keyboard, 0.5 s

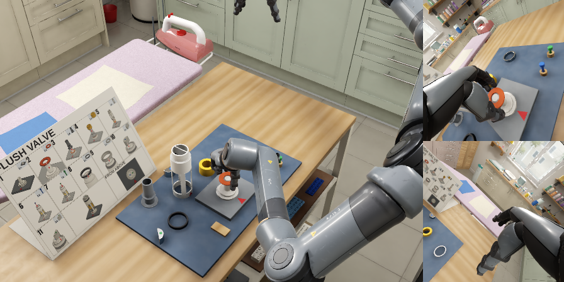R 127 638 1223, 0 100 0, -89 0 45, 96, tips 17 -13 122, 29 106 123, 6 107 125, -18 107 121. L 45 998 931, 0 100 0, 36 0 -93, 56, tips 17 -11 124, 27 -83 125, 6 -83 125, -13 -40 66. Base. Camera 1940, 0 68 74, 100 0 0

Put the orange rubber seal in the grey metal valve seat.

L> r13 w1
